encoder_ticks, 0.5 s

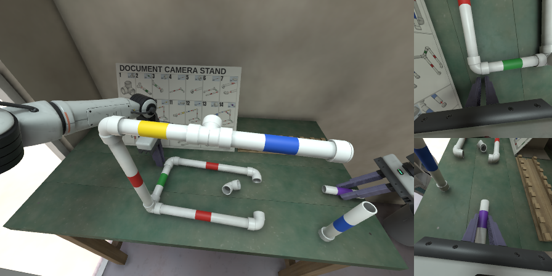R joints 95 92 -128 72 -37 67 -113, 341 -522 18, 21 57 -79, 94 -34 0, 26. L joints 90 8 -118 54 -72 68 -69, 581 98 17, 0 0 -100, -94 34 0, 12. Torso joints 384. Base. Head -10 44. Camera 151 -14 537, 71 -12 -69, -17 -98 0
3124,3091,592,2866,1626,2813,767,26,3077,2145,705,2657,1229,2826,1269,12,384,0,0,2048,1934,2548

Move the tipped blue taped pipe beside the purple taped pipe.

3132,3104,608,2870,1605,2830,781,42,3077,2145,705,2658,1229,2826,1269,12,384,0,0,2048,1935,2548
